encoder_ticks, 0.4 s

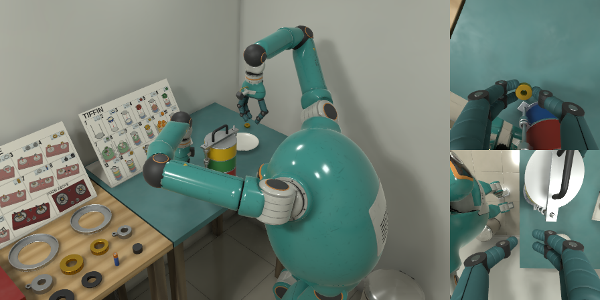R joints 151 80 -86 130 136 -92 95, 279 -163 1145, 0 -1 -100, 96 -26 0, 23, tips 0 -21 145, 12 20 147, -12 20 147. L joints 112 40 -80 95 -83 86 2, 473 9 941, 1 0 -100, 24 -97 0, 19, tips 0 18 145, 12 -17 146, -12 -18 146. Torso joints 438. Base. Camera -191 1120 1945, 34 -75 -57, -91 -41 0
3760,2962,1069,3523,3598,996,3134,23,0,-21,145,12,20,147,-12,20,147,3319,2503,1142,3123,1106,3022,2070,19,0,18,145,12,-17,146,-12,-18,146,438,0,0,2048

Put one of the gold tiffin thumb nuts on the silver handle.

3756,2962,1066,3524,3596,1000,3133,23,0,-21,145,12,20,146,-12,20,147,3408,2580,1203,3190,1219,3107,2095,4,0,8,141,12,-10,143,-12,-10,144,439,0,0,2048
